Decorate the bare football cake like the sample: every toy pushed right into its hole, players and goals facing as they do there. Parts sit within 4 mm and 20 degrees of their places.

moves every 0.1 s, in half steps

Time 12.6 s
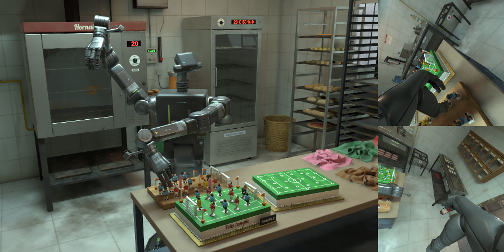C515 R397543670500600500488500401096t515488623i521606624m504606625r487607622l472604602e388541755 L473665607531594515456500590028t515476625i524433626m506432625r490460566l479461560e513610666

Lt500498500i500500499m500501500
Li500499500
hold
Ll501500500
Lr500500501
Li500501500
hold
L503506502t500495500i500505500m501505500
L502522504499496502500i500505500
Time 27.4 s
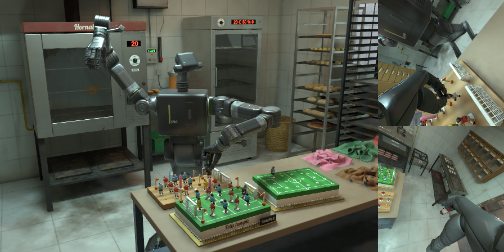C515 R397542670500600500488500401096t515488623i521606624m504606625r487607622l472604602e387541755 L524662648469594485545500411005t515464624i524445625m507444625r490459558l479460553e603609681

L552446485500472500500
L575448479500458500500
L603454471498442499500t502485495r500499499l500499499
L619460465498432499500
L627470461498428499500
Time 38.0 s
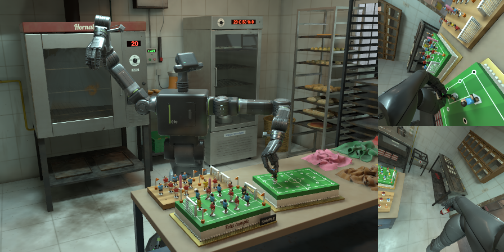C515 R397542670500600500488500401096t515488623i521606624m504606625r487607622l472604602e387541755 L595659624526590464585497553005t512465623i523446625m507444625r490457556l478458551e627608725

L499516502
L497512501
hold
hold
L500500500
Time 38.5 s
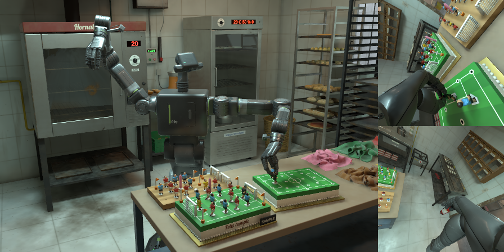C515 R397542670500600500488500401096t515488623i521606624m504606625r487607622l472604602e387541755 L595661625526590464585497553005t512465623i523446625m507444625r490457556l478458551e627608726

hold
hold
L498498499t500492498i499503499m500504498
L498496499t499500500i500501500m500501500
Lt500501500i500499500m500499500
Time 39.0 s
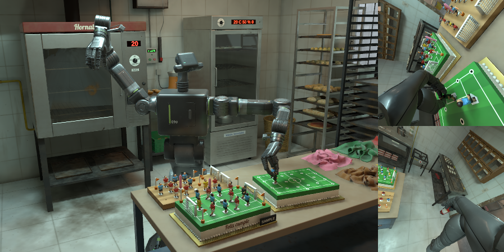C515 R397542670500600500488500401096t515488623i521606624m504606625r487607622l472604602e387541755 L595661625526590464585497553007t511466624i523446625m507443625r490457556l478458551e627608726

Lt500501500i500498500m500498500
Lt500501500i500497500m500498500
L498496499t500502500i500497500m500497500
L498492499t502508500i500490500m500491500r500501504l501502502
L498486499t503507500i500490500l500501503
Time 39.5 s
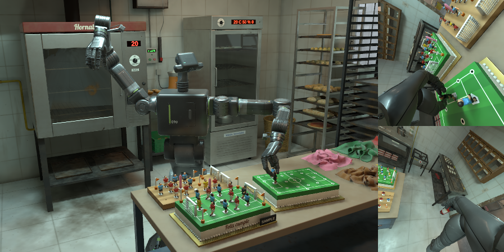C515 R397542670500600500488500401096t515488623i521606624m504606625r487607622l472604602e387541755 L595660625526590464585497553019t512471624i523438625m507436625r490458558l478459552e627608726

L498482499t503504500r500502507l501502505
L496480499
L487478501500506500500r500499503l500500502
L474478499500512500500r500500502l500500502
L449480496502524501500r500500502
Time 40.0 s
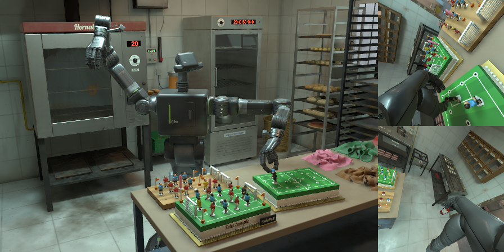C515 R397542670500600500488500401096t515488623i521606624m504606625r487607622l472604602e387541755 L592655625524590463587497548026t514474624i523433625m507433625r490459564l478460557e627608725

L423482495502536501500r500501503
L399484496503550502500r500501501l500500502
L382486494503558502500r500501501e482498431
L372488492505562503500l501500501
L370488491504564501500
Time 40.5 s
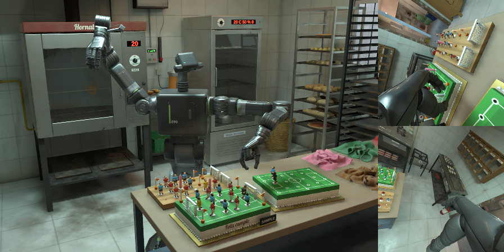C515 R397542670500600500488500401096t515488623i521606624m504606625r487607622l472604602e387541755 L566652623505591459600498506026t514474624i523433625m507433625r490460566l479461559e623608712

L372492492504564501500
L372492492504564501500
L372494492506564502500e434500399
L373496490504562501500
L371498489504562501500
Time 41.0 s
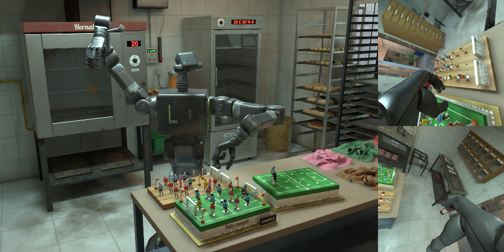C515 R397542670500600500488500401096t515488623i521606624m504606625r487607622l472604602e387541755 L534651621484592465589499454026t514474624i523433625m507433625r490460566l479461559e609608688

L369500490504562498500
L370502491504564498500e381502406
L373504490504562498500e368498414
L386508492504556498500e367498428
L404510495501546498500
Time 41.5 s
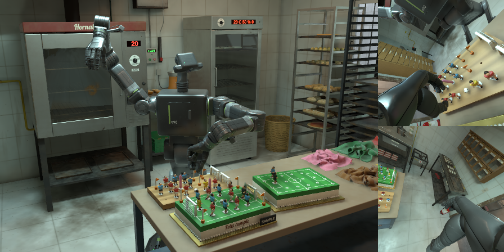C515 R397543670500600500488500401096t515488623i521606624m504606625r487607622l472604602e388541755 L504652619471594481556500417026t514474624i523433625m507433625r490460566l479461559e580609666

L432512497501532498500
L460516499500520500500
L484522499500510500500
L497528501
L502532501
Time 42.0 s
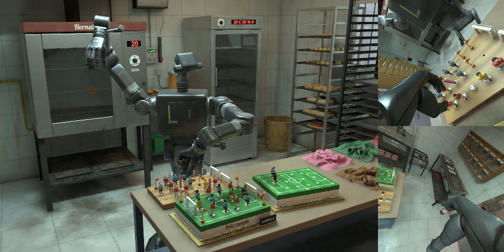C515 R397542670500600500488500401096t515488623i521606624m504606625r487607622l472604602e388541754 L496658619469594485544500410026t514474624i523433625m507433625r490460566l479461559e566612661

L503534502
L502532501
L502528501
L502520501
L502512501
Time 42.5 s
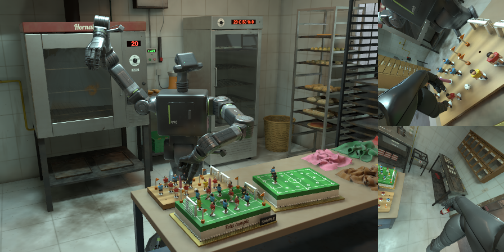C515 R397543670500600500488500401096t515488623i521606624m504606625r487607622l472604602e388541754 L496665619470594485544500410026t514474624i523433625m507433625r490460566l479461559e566616661

L502504501
hold
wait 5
L505496503
hold
hold
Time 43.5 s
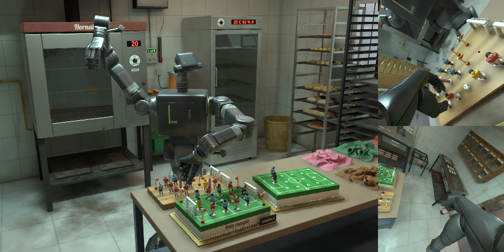C515 R397543670500600500488500401096t515488623i521606624m504606625r487607622l472604602e388541754 L497665619470594485544500410026t514474624i523433625m507433625r490460566l479461559e566616662

hold
L502512501t501498501i500502501m499503500e498496499
L502528501t501496501i500504501m499506500e499506502
L502534501i500505500
L502530501t500494500i500507500m500506500
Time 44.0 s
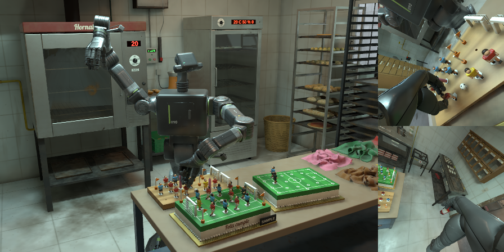C515 R397543670500600500488500401096t515488623i521606624m504606625r487607622l472604602e387541755 L497670619469594485544500410017t515470625i523437626m506438626r490460566l479461559e566617662

L502518501t500494500i500507500m500505500
L501510503t500494500i500506500m500505500
Lt500494499i500507499m500506499
Lt500495498i500504498m500502498
Lt501488495i499506497m500504497r500499498l500500498
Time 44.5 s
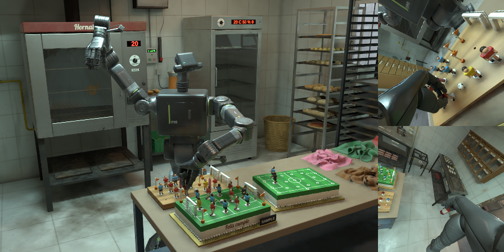C515 R397542670500600500488500401096t515488623i521606624m504606625r487607622l472604602e387541755 L496672619469594485544500410008t515467625i524443626m506442625r490460566l479461559e565619662

Lt502481493i498508496m500506496r500500497
L502496501m500508497r500500497l500500497
L502492501i498509497r500500497
L502484501r500500497l501499498
L503474502r500500497l501499498
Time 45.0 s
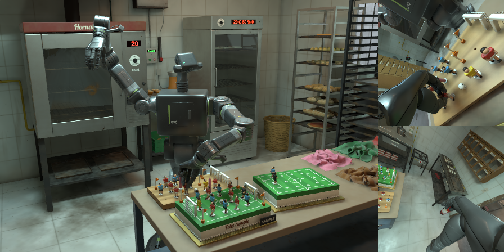C515 R397543670500600500488500401096t515488623i521606624m504606625r487607622l472604602e387541755 L496671619470594485544500410007t515465624i524443625m507443625r490460561l479460556e566618662

L502462501
L504454501r500500497l500500498
L512448501499496502500
L528446502500490500500t503483494m499508496r500499497l500500498
L552444499500482500500e558468518
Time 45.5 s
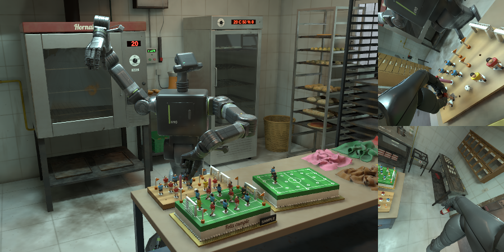C515 R397543670500600500488500401096t515488623i521606624m504606625r487607622l472604602e387541755 L500660619470594484548500412007t515465624i524443625m507443625r491460558l479460553e569614662

L577442497500472500500
L604440497500462500500r499499499l500499499
L622442496500456500500
L632444496500454500500e607476564
L632448496500452500500m499507497r500498499e597476567
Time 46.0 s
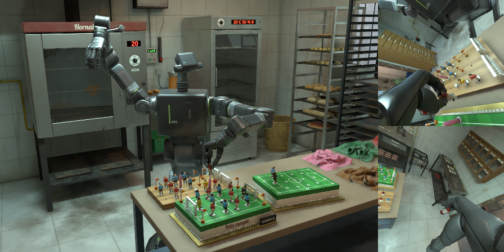C515 R397542670500600500488500401096t515488623i521606624m504606625r487607622l472604602e387541755 L526646617477594474574500433007t515465624i524443625m507443625r490459556l478459552e591608672

L629456496500452500500e584480565
L627462495501452498500e574486568
L627470495501452498500e565490564
L628480494501452498500e558494564
L628492494500452500500e552500562
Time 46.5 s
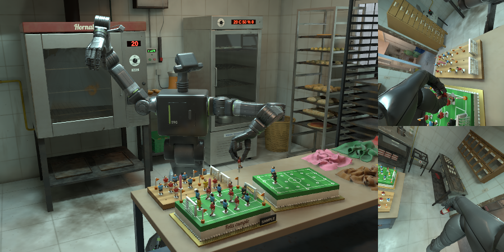C515 R397543670500600500488500401096t515488623i521606624m504606625r487607622l472604602e387541754 L558639615490594468595499468007t515465624i524443625m506443625r490457556l478459551e609604688

L628500494500452500500e546500563
L627510493500452500500
L627518493501452498500
L625522491501452498500
L625526491501452498500
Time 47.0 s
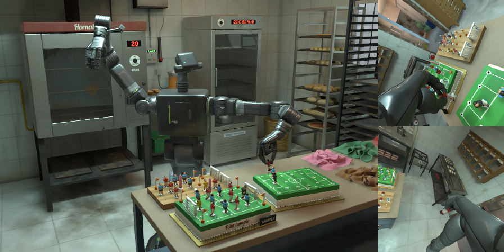C515 R397542670500600500488500401096t515488623i521606624m504606625r487607622l472604602e387541754 L586642614501594467600500503007t515465624i524443625m506443625r490457556l478459551e618606702

L612528492498458499500
L594530494498464499500
L564530495500476500500
L541528497501484498500
L516524499
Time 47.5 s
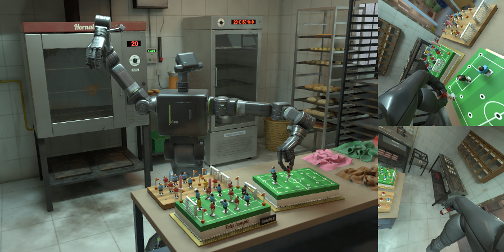C515 R398542670500600500488500401096t515488623i521606624m504606625r487607622l472604602e388541754 L608650612510594469595499530007t515465624i524443625m506443625r490457556l478459551e621608707

L504522501
L497514501
L497508501
hold
L497500501500498500500
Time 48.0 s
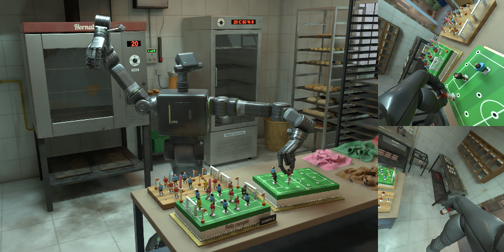C515 R397542670500600500488500401096t515488623i521606624m504606625r487607622l472604602e388541754 L608653612511594469595499531007t515465624i524443625m506443625r490457556l478459551e621609708

hold
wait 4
L496498499
hold
hold
L497498498
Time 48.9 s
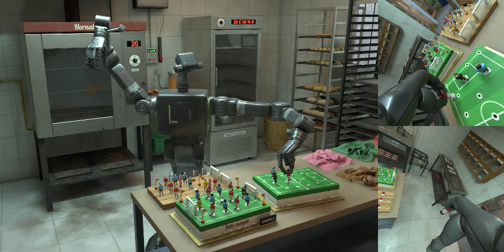C515 R397542670500600500488500401096t515488623i521606624m504606625r487607622l472604602e388541754 L608654612511594469595499531007t515465624i524443625m506443625r490457556l478459551e621609708

hold
hold
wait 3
L498504503502498501500
L495510507503496502500
L496512502
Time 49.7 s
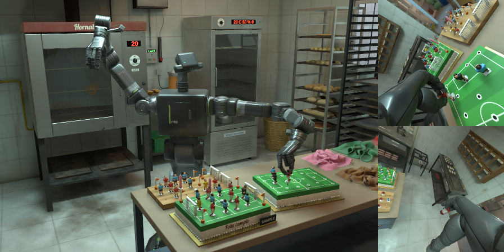C515 R397542670500600500488500401096t515488623i521606624m504606625r487607622l472604602e388541754 L608655613511595470595499533007t515465624i524443625m506443625r490457556l478459551e621609708

L495510497e498494492
L496508492
L496508492
L496512495
L498516499
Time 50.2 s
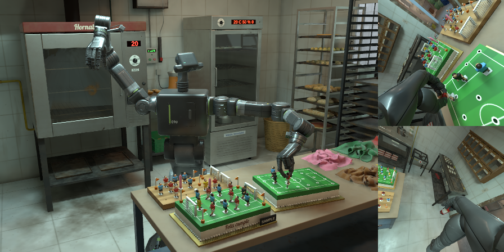C515 R397542670500600500488500401096t515488623i521606624m504606625r487607622l472604602e387541755 L607658611511595470594500533007t515465624i524443625m506443625r490457556l478459551e621609707

L499516502
L499516502
L499514502
L499512502
hold
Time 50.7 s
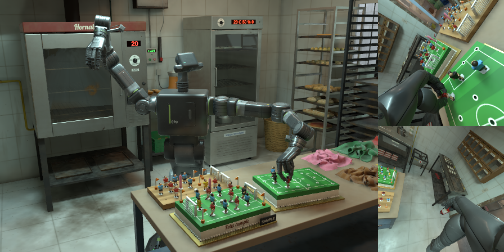C515 R397542670500600500488500401096t515488623i521606624m504606625r487607622l472604602e387541755 L607662612511595470594500533007t515465624i524443625m506443625r490457556l478459551e621610707

hold
hold
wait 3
L497500501
hold
hold
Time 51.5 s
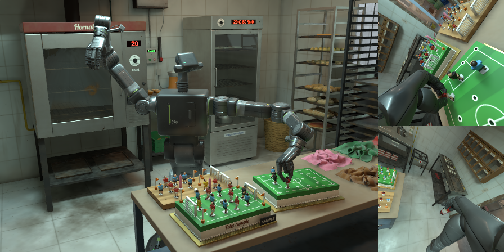C515 R397542670500600500488500401096t515488623i521606624m504606625r487607622l472604602e387541755 L607662612511595470594500533007t515465624i524443625m506443625r490457556l478459551e621610707

L500500500
hold
Lt502487496i499507498m500505498
L498496499t500495499i500502499m500502499
Lt500501500i500499500m500499500
L498496499t500501500m500499500
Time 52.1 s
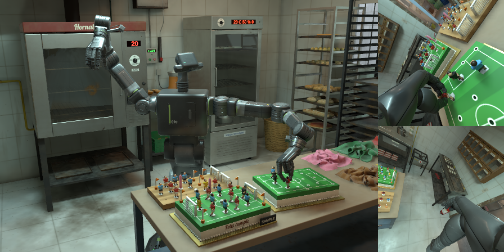C515 R397542670500600500488500401096t515488623i521606624m504606625r487607622l472604602e387541755 L607662612511595470594500533009t515466625i524442626m506442625r490457556l478459551e621610707

L497496501t500502500i500498500m500498500
Lt500502500i500498500m500498500
Lt500505500i500493500m500494500r500501501l500501501
L498490499t500506500i500492500m500493500r500501502l500501504
L500482500m500494500r500502506l500501503
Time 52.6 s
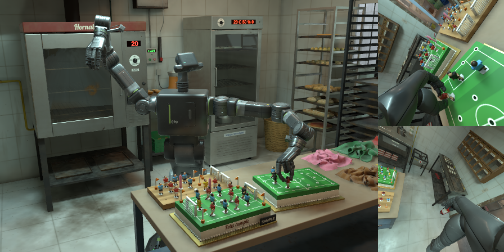C515 R397542670500600500488500401096t515488623i521606624m504606625r487607622l472604602e387541755 L607662612511595470594500533020t515471625i524436626m506436625r490458557l478459553e621610707

L497476501r500501504l501502504
L496472502l501502503
L488470504500506500500r500502503l501501503
L478470507500512500500r500502503
L454474514500526500500r500501503l500500502
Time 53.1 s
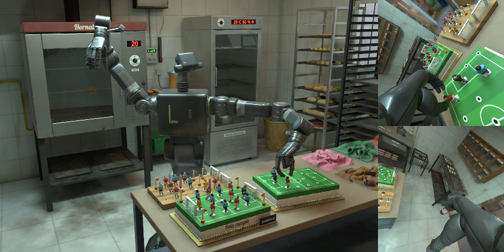C515 R397542670500600500488500401096t515488623i521606624m504606625r487607622l472604602e387541755 L606656612510595470595500530026t515474625i524433626m506433625r490461563l479461558e621608707

L429478522500536500500
L407482529500550500500r500499501
L392486533500558500500r500499501
L386490535500562500500r500499501e487498474
L383494536500564500500e483496469
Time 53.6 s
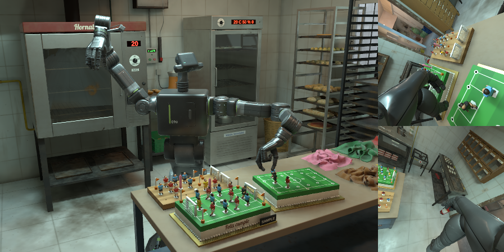C515 R397542670500600500488500401096t515488623i521606624m504606625r487607622l472604602e387541755 L584652619497595468599499490026t515474625i524433626m506433625r490460565l479461559e619608704

L382496538499564502500r500500501e478496458
L386500535499562502500
L386502535499562502500
L384504534500564500500
L384506534502564501500e453506438
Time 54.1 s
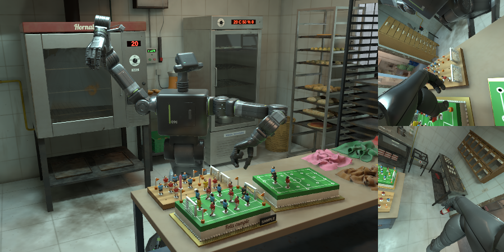C515 R397542670500600500488500401096t515488623i521606624m504606625r487607622l472604602e387541755 L556652628481594473581499441026t515474625i524433626m506433625r490460566l479461559e613609693

L385508533501562503500e448502438
L399510530499554502500
L415514524499546502500
L439516518500534500500
L460518512500520500500
